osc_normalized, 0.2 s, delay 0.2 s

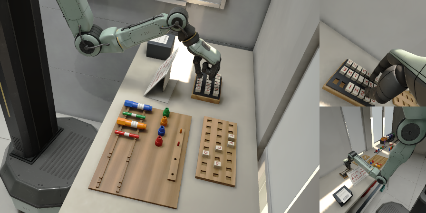R 648 164 85, 9 2 -100, 99 11 9, 11, tips 20 35 149, 21 78 150, 8 53 81, -13 50 72. Base. Camera 767 -869 805, -20 72 -67, 93 36 11

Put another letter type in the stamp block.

[0.191, -0.279, -0.003, 0.006, 0.026, 0.001, 0.83, -0.007, 0.005, 0.000, 0.000, 0.000, 0.000, 0.005, 0.002, 0.017, 0.000, -0.005, 0.006, 0.000, 0.000, 0.000]
